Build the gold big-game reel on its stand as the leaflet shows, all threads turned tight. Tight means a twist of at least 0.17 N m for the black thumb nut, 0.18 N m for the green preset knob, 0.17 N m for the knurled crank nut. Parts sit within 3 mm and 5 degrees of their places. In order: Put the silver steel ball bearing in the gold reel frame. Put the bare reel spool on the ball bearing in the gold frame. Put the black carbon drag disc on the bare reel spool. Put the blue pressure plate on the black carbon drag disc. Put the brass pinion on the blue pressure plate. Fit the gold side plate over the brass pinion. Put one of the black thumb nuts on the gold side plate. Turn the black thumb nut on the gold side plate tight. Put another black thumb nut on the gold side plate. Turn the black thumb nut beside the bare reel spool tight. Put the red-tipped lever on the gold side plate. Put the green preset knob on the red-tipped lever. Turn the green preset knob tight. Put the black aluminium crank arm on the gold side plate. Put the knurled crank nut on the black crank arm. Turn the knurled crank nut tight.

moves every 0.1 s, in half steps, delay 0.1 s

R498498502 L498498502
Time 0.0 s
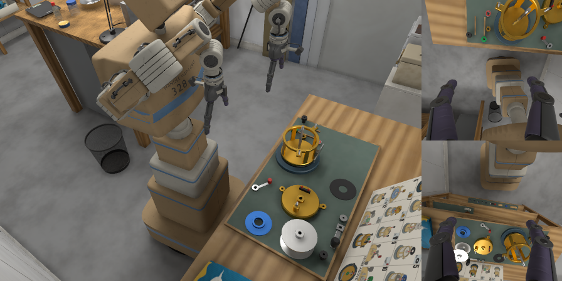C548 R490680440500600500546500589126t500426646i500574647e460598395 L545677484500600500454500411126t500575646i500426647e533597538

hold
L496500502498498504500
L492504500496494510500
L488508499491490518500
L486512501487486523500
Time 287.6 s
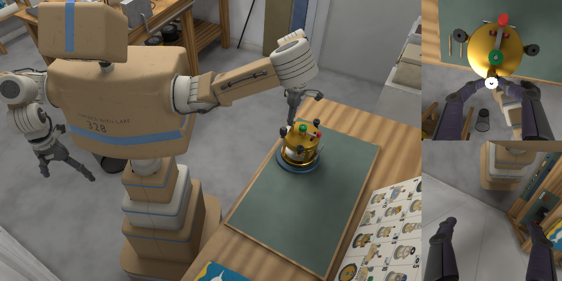C548 R378680385500600500599500484126t500426646i500574647e327598400 L557700450500600500454500411018t500517645i500482646e539608404

L500496502500600498500t500495498i500508498
L500496502500574498500t500501500i500499500
L500496502500520500500t500503500i500497500
L500496504500464500500i500497500
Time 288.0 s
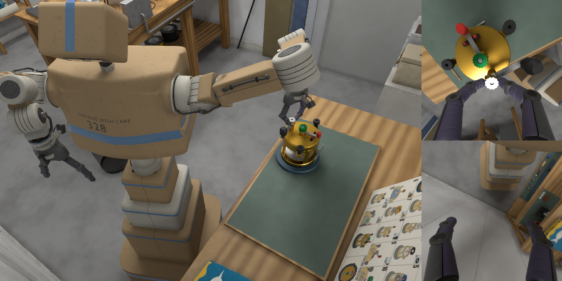C548 R379680385500600500599500484126t500426646i500574647e327598400 L557700450500600500411500454021t500519646i500481646e540611403

L498496504500418500500
L498498502500396500500
L498498502500384500500e496492502
L498498502500382500500t500501500
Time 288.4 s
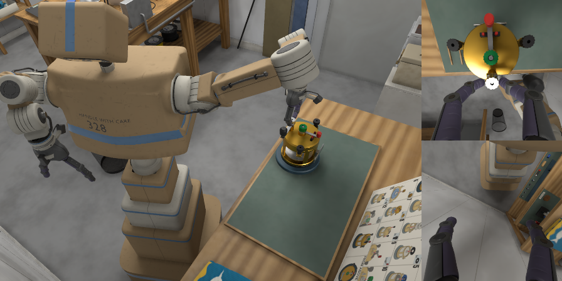C548 R378680386500600500599500484126t500426646i500574647e326598400 L557700450500600500451500413025t500521646i500479646e540609404

L498496504500378500500i500499500
L498496502498380500500t500502500
L498496504500382498500i500498500e494490504
L498498502500380500500
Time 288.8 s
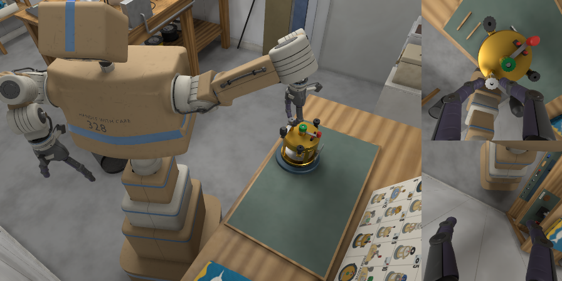C548 R378680385500600500599500484126t500426646i500574647e326598400 L557700450500600499534499406028t500523646i500478646e538606405

L498498502500382500500
L498498502500382500500
L498496502500382500500e496492504
L498496502500380500500
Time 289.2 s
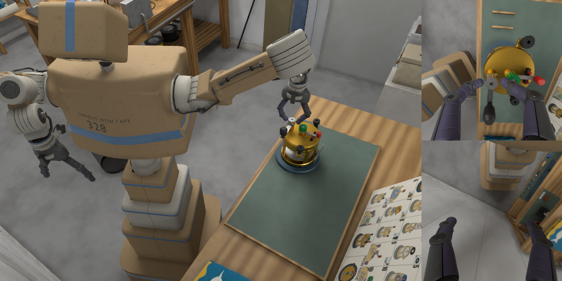C548 R378680385500600500599500484126t500426646i500574647e326598400 L557700451500600500593500463029t500523646i500477646e537604407

L500498502500382500500
L500498502500382500500
L500496502500378500500e494490508
L498496504500378500500
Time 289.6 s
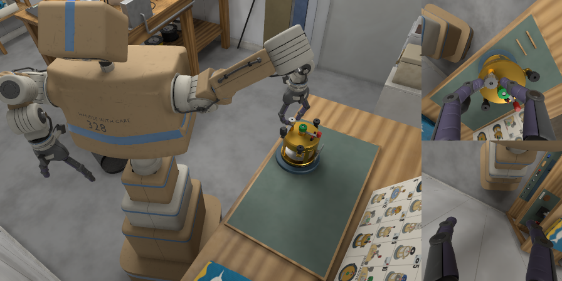C548 R378680385500600500599500484126t500426646i500574647e326598400 L557700450500600500590500544029t500523646i500477646e536602408

L498498504500380500500
L498498502500380500500e494492508
L498498502498378500500
L498496502498380500500
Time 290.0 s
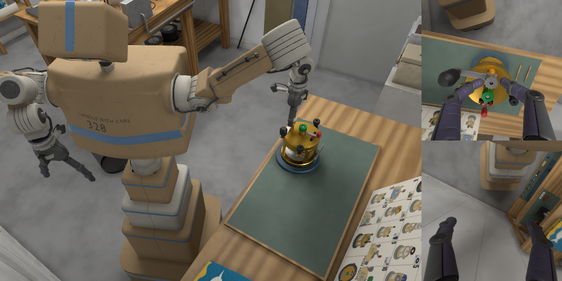C548 R378680385500600500599500484126t500426646i500574647e326598400 L557700450500600500526500597029t500523646i500477646e535599410

L498496502500382500500e494490508
L498498502500382500500
L498498502500382500500
L498498502500384500500t500496500i500504500
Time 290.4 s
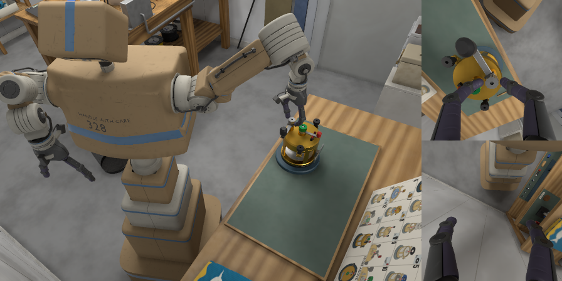C548 R378680385500600500599500484126t500426646i500574647e326598400 L557700450500600500446500584029t500523646i500477646e533597412

L500496504500400500500e496494506
L500498502500426500500
L500498504500456500500t500501500i500499500
L498496502t500495498i500508497
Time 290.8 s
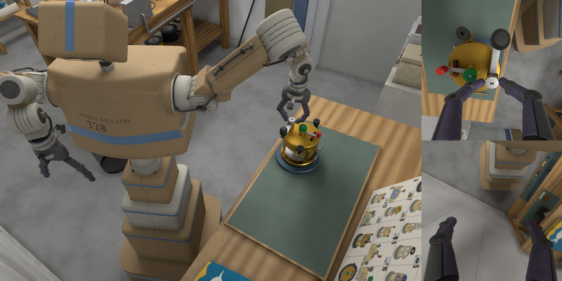C548 R378680385500600500599500484126t500426646i500574647e326598400 L557700451500600500406500535023t500520646i500480646e532595413

L498496502t500487495i500518493
Lt500482493i500525489
L498498502500504500500t500482493i500524489
L498496502500526500500t500482493i500525489
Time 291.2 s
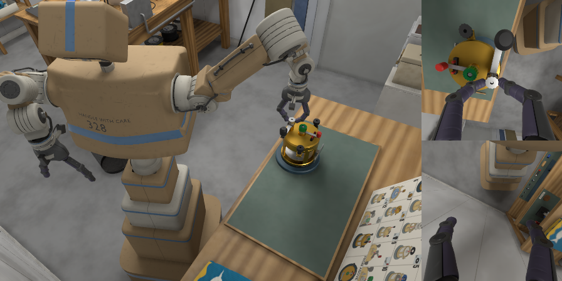C548 R379680385500600500599500484126t500426646i500574647e326598400 L557700451500600500405500533019t500519645i500483645e532595414

L498496500500554500500t500481492i500526488
L498496500498584500500t500481492i500528487
L498496500498606500500e509512488
L498498502500618500500
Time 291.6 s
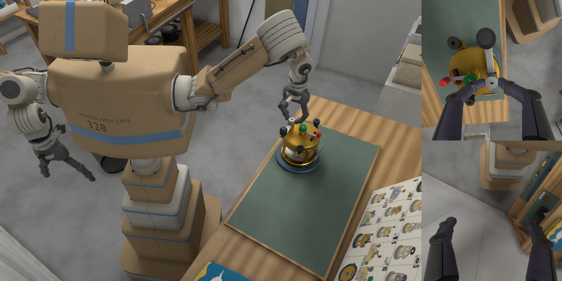C548 R379680385500600500599500484126t500426646i500574647e326598400 L557700451500600500427500569018t500518645i500483645e532596413

L496498502500624500500t500480491
L496496502500622500500
L496496502500618500500e509514488
L496496504500620500500
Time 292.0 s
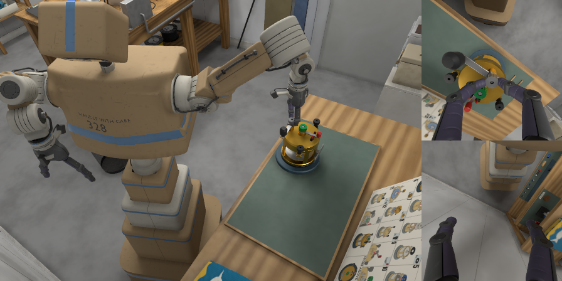C548 R379680385500600500599500484126t500426646i500574647e326598400 L557700450500600500504500600018t500518645i500483645e534598411

L496496504500622500500
L496496504500620500500
L496496506500620500500e509516488
L498496506500620500500
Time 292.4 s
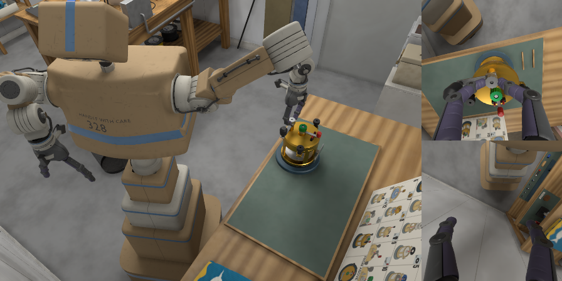C548 R378680385500600500599500484126t500426646i500574647e326598400 L557700450500600500578500563018t500518645i500483645e535600409

L498496506500618498500
L498496506500622498500
L500496506502620498500
L500496506502620500500e509516486
